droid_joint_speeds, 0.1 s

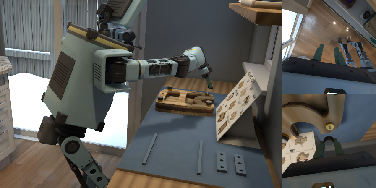R joints 111 9 -85 48 -122 88 -102, 718 -166 137, 37 -31 -88, 64 77 0, 30. L joints 124 68 -93 121 98 -95 -149, 407 324 155, 0 1 -100, -37 -93 -1, 35. Torso joints 448. Base. Camera -507 -1392 638, 49 81 -33, 86 -50 5

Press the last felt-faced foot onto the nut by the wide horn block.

[-0.05, -0.17, -0.02, -0.28, -0.02, -0.12, -0.06, 1.00, 0.00, 0.00, 0.00, 0.00, 0.00, 0.00, 0.00, 0.68, 0.000, 0.000, 0.000, 0.00]
